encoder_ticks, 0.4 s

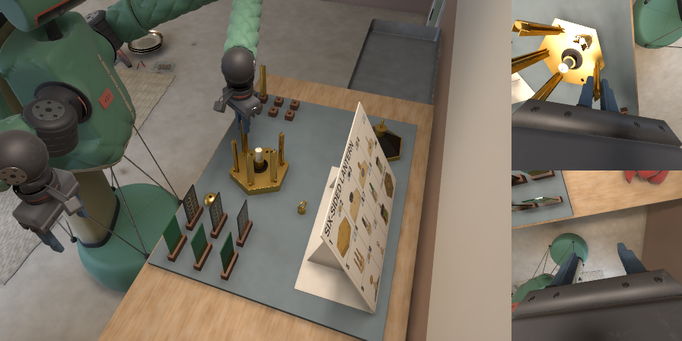R joints 71 126 -43 133 -60 104 -149, 272 -608 274, 0 0 -100, -28 -96 0, 72. L joints 109 12 -93 106 108 -86 -47, 595 -190 157, 0 0 -100, -65 76 0, 13. Torso joints 491. Base. Camera 673 -1023 918, -4 66 -75, 100 2 -3
2860,3486,1558,3557,1365,3234,350,72,3291,2180,987,3251,3277,1075,1516,13,491,0,0,2048

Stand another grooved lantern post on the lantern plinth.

2860,3486,1558,3557,1365,3234,350,72,3289,2180,983,3253,3274,1078,1517,0,491,0,0,2048
